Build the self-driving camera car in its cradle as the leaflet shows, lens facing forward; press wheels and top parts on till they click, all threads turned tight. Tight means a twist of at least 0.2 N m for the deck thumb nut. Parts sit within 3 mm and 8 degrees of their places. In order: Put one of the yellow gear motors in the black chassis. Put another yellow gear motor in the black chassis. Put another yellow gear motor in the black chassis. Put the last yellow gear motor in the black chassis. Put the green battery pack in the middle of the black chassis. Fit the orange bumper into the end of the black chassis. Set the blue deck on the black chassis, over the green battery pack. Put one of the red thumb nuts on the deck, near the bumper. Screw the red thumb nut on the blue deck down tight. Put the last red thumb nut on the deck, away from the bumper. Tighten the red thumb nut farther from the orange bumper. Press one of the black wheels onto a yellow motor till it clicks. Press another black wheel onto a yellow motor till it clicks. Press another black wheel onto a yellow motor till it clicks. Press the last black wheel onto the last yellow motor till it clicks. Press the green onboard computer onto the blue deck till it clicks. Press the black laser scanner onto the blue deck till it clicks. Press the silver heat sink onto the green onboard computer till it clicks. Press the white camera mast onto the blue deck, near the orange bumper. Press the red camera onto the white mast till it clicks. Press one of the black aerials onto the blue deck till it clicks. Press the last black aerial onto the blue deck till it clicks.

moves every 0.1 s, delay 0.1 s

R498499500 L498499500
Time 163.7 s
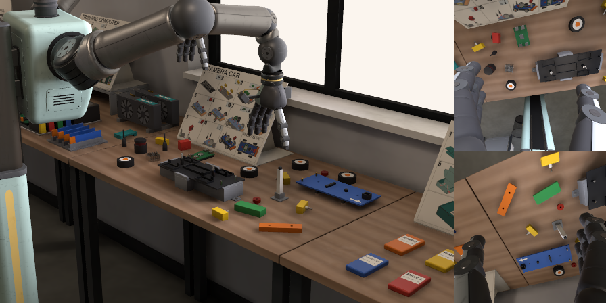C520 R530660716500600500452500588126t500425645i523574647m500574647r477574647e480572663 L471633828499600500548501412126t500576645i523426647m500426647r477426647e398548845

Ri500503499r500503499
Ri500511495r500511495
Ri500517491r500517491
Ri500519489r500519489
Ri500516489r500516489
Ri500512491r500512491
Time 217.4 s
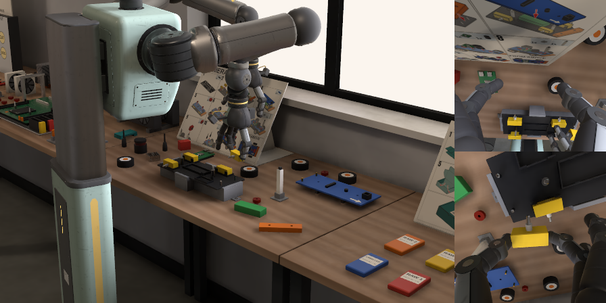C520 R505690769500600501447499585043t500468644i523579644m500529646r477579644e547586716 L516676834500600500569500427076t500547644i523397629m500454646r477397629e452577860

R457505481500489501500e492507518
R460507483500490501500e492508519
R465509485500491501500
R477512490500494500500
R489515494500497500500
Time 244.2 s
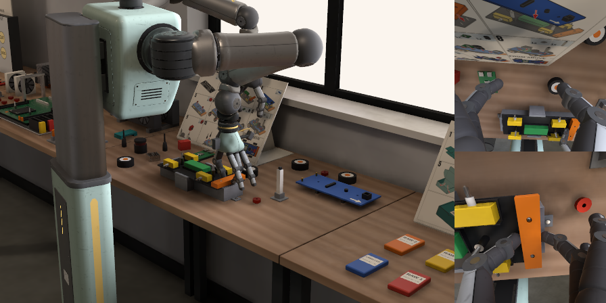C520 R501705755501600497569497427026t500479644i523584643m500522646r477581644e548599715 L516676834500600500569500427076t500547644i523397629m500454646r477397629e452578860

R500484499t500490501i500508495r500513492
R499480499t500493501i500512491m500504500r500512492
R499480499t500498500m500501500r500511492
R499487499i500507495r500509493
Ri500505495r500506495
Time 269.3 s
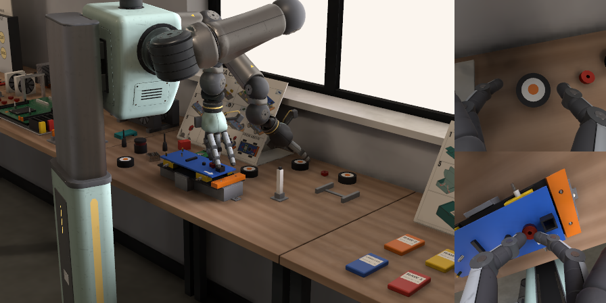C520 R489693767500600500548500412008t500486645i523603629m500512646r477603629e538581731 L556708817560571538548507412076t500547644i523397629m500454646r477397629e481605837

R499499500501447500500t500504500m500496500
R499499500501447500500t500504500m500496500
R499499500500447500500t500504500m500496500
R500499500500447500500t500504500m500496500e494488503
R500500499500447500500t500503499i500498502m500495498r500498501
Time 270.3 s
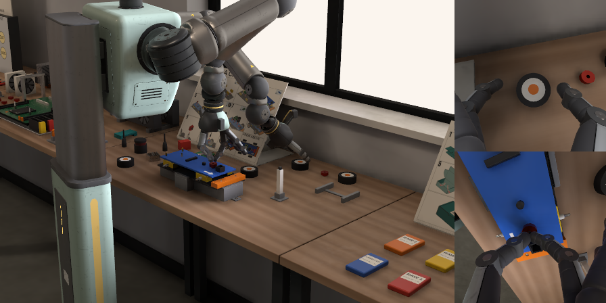C520 R489693767500600500587500549000t500492645i523596634m500506647r477596635e532570734 L556708817560571538548507412076t500547644i523397629m500454646r477397629e481605837

R499500499500504500500r500496503
R499505500500524500500i500497502
R499509499500545499500e506516500
R500507499500554499500t500503499e506516499
R500507499500556500500t500503499i500498501m500494498r500498501e509518496
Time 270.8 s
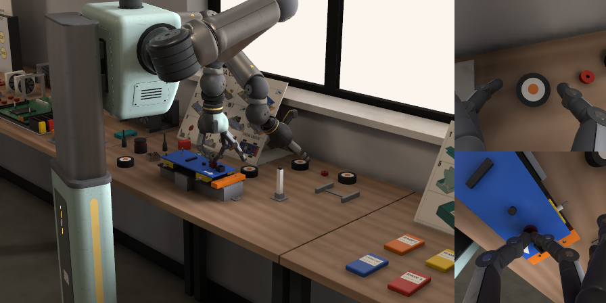C520 R489694767500600500600500506000t500492644i523591638m500506646r477591638e533573734 L556708816560571538548507412076t500547644i523397629m500454646r477397629e481605837

R500507498500556500500t500504499i500497502m500493498e510518495
R500507498499556499500i500497502r500497501e508518497
R500507498499557499500r500498501e506518498
R499507498499556500500i500498501r500498501e505517498
R499507498499556500500
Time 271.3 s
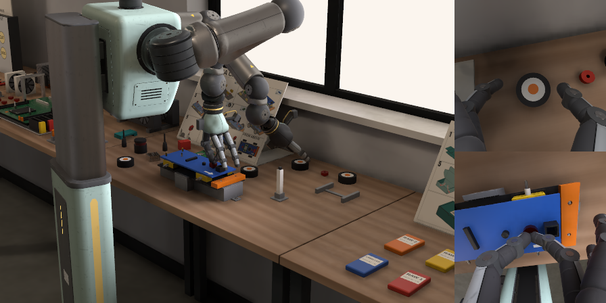C520 R489694768500600500554500416000t500493644i523588640m500506646r477588640e537580732 L556708817560571538548507412076t500547644i523397629m500454646r477397629e481605837

R499507498499556500500
R498507498499557500500
R498507498499556500500
R498507499499557500500
R498507499499557500500e504516498
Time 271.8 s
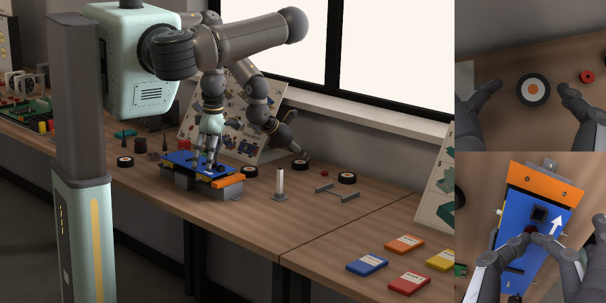C520 R489694767500600500453500412000t500493644i523587640m500506646r477587640e540587729 L557708817560571538548507412076t500547644i523397629m500454646r477397629e481605837

R498507499500556500500e503513498
R498507499500556500500
R498507500499556501500
R498507500499555501500e500503501
R498507500500556501500e498499502
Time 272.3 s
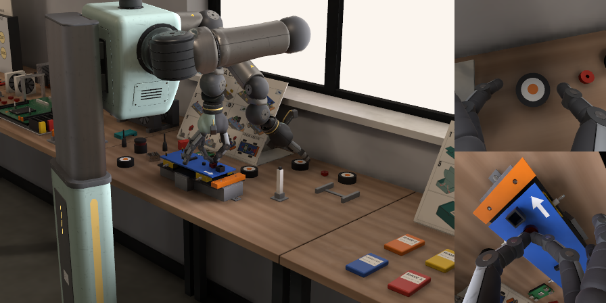C520 R489694767500600500400500498000t500493644i523587640m500506646r477587640e542593728 L557708816560571538548507412076t500547644i523397629m500454646r477397629e481605837

R498507501500557500500
R498507501500556500500e500506501
R499507501500555501500e500502500
R499507501500556501500e501510498
R499507501500557500500e503515497
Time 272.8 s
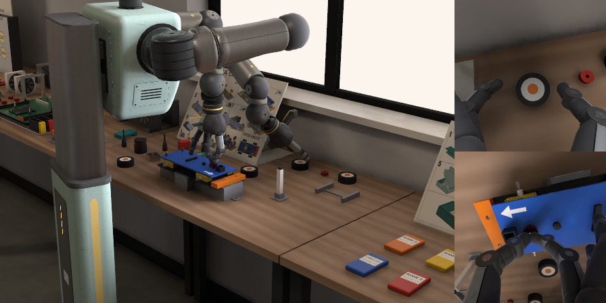C520 R489694767500600499449501586000t500492644i523587640m500505646r477587640e541591729 L556708816560571538548507412076t500547644i523397629m500454646r477397629e481605837

R499507500501557500500e500503500
R499506500501550500500e499498501
R499502501501510500500e500496500
R499498501500468501500
R499498500500447500500
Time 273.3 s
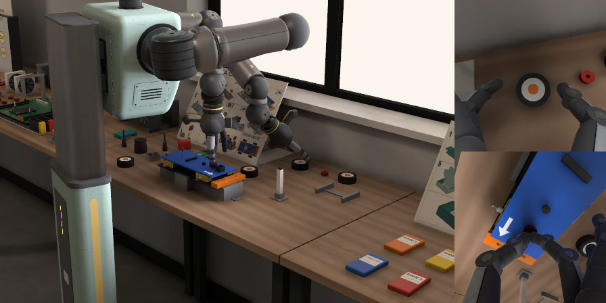C520 R488694768500600500505500600000t500492645i523587640m500506647r477587640e541591729 L556708817560571538548507412076t500547644i523397629m500454646r477397629e481605837

R499498499501444500500m500493497e497487502
R498499498501444501500
R499499498500444500500e501496499
R499499499500443500500
R499500499500444500500
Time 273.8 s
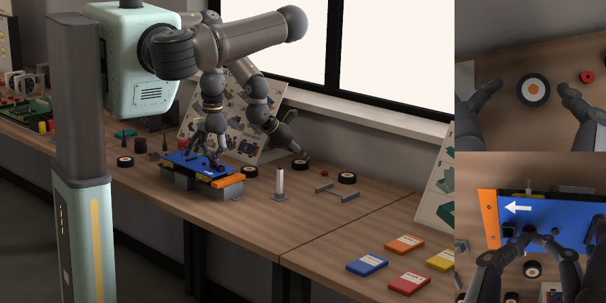C520 R488694767500600500415500553000t500492645i523587640m500506647r477587640e540586730 L556708817560571538548507412076t500547644i523397629m500454646r477397629e481605837

R500500499501445500500e496487502
R499499499501445500500t500503499i500501499m500495498r500501500
R499499499500444500500i500503499r500502499
R499500498500444500500i500503498r500502499
R500500499500444500500i500502499r500502499e496488502
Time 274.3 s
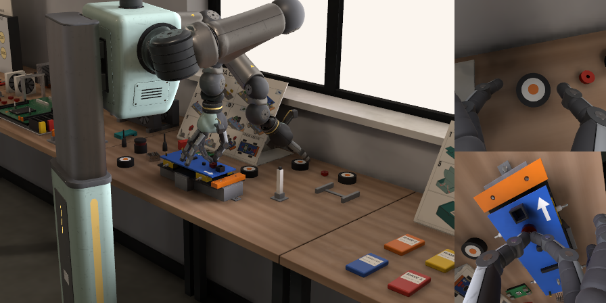C520 R488694767500600500412500453000t500492645i523589639m500506647r477588640e537581732 L556708817560571538548507412076t500547644i523397629m500454646r477397629e481605837

R500500499500444500500i500501499
R500499499500444500500r500501499e494487503
R499499499500444501500
R500500499500444501500e493487503
R500500499501444500500t500502499m500496498
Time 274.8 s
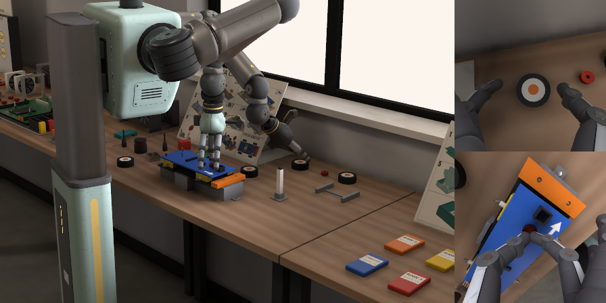C520 R488694767500600499498499400000t500492645i523590638m500506647r477590638e534574734 L556708817560571538548507412076t500547644i523397629m500454646r477397629e481605837

R500499499501443500500
R499499499500443500500t500502498
R500500499500445500500e491488504
R500499500500444501500
R499499500500444501500
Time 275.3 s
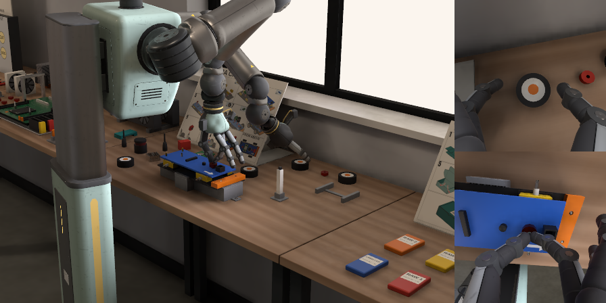C520 R489694767500600500587500450000t500491644i523590638m500506647r477590638e529567736 L557708817560571538548507412076t500547644i523397629m500454646r477397629e481605837

R499500500501444501500e499498500
R499502500501444500500e500502501
R500503499500449500500
R500502499500468500500
Rt500504499i500499501m500495498r500499501
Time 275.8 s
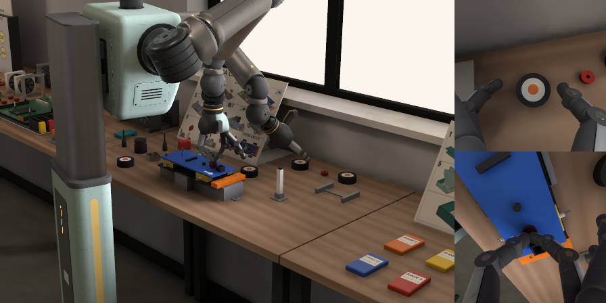C520 R489694768500600500589500545000t500491644i523590638m500505646r477590638e526565738 L557708817560571538548507412076t500547644i523397629m500454646r477397629e481605837

Ri500498501r500498502
R499501499500500500500i500497502m500494498r500497502
Rt500504499
R499502499500504500500
R499504499500524500500t500505499
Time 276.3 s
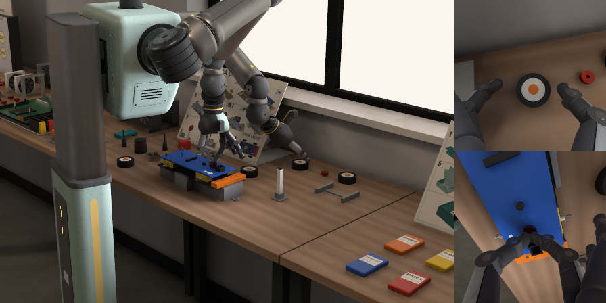C520 R489694768500600500587500549000t500492644i523588640m500505646r477587640e526564738 L556708817560571538548507412076t500547644i523397629m500454646r477397629e481605837

R499507499500546500500r500499500
R500507499500556500500
R500507499500558500500e509517498
R499507498499557499500e509518499
R499507498499557499500i500499500e510519498
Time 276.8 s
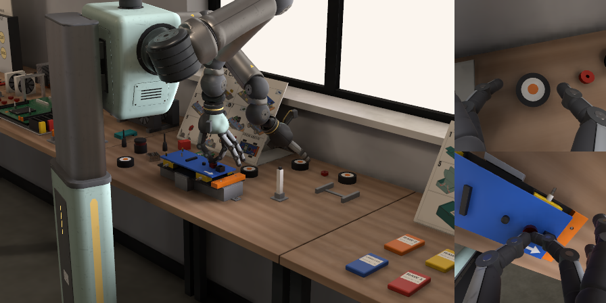C520 R489694767500600500594500465000t500493644i523587640m500506646r477586640e530569735 L556708816560571538548507412076t500547644i523397629m500454646r477397629e481605837

R499507498499557500500e509519497
R499507498499558500500e508519498
R499507498499557500500e509519497
R499507498499557499500e508519498
R498507498499558499500e506519499
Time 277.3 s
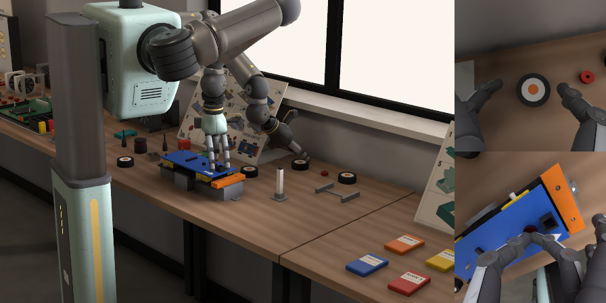C520 R489694767500600500516500401000t500493644i523586640m500506646r477586640e535576733 L556708817560571538548507412076t500547644i523397629m500454646r477397629e481605837

R498507499499558500500e506519498
R498507499500557501500e507519496
R498507499500557500500m500492497
R498507499499558500500
R498507500499558501500
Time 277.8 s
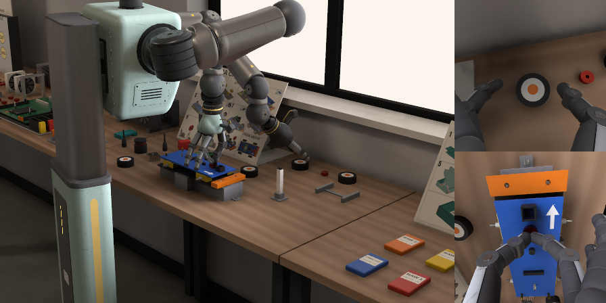C520 R489694767501600500421501438000t500493644i523586640m500506646r477586640e538583731 L557708816560571538548507412076t500547644i523397629m500454646r477397629e481605837

R498507500500557501500e504519497
R498507500500557500500e505516497
R498507500500557500500e505516497
R498507500500558501500e504518496
R499507500500558501500e504520495
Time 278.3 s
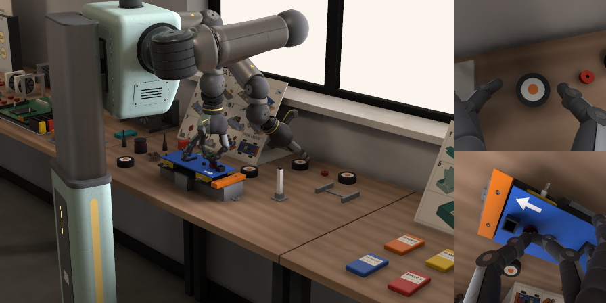C520 R489695767501600500408501539000t500493644i523586640m500506646r477586640e540589730 L556708816560571538548507412076t500547644i523397629m500454646r477397629e481605837

R499507501500558501500e502515497
R499507501500558500500e500503501
R499507501500558500500e501503500
R499507501500558500500e504510497
R499507500501550500500
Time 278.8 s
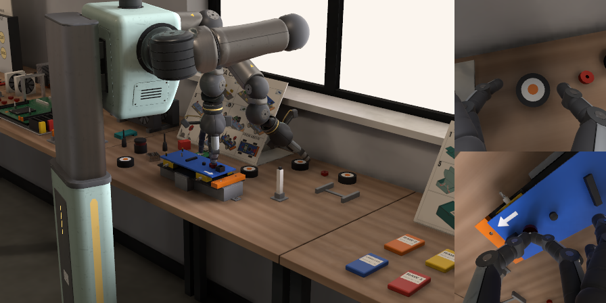C520 R489695767501600499489501599000t500493644i523586640m500506646r477586640e541592729 L556708816560571538548507412076t500547644i523397629m500454646r477397629e481605837

R499503500501511500500
R499499501501468501500
R499498500500448500500e498488502
R499498499500445500500
R498499499501445500500
